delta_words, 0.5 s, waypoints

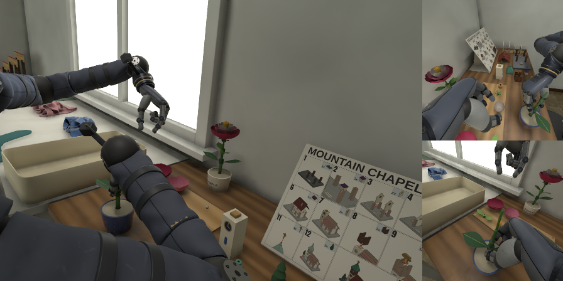R -203 388 613, -42 89 18, 39 0 92, 5, tips 15 33 124, 15 62 126, 7 44 68, -10 42 60, -21 40 55. L -159 262 768, -14 83 -53, -97 0 26, 16, tips 15 -25 124, 15 -69 125, 7 -43 74, -10 -40 66, -22 -39 59. Camera 503, 4 35 94, 99 -11 0

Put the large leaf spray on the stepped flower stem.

R up 6 near 1 open 13t500491500i500508500m500500502r500500502l500499501 L left 30 down 73 away 19 tipaway 5 ccw 16t500500500i500500500m500500500r500500499l501501499
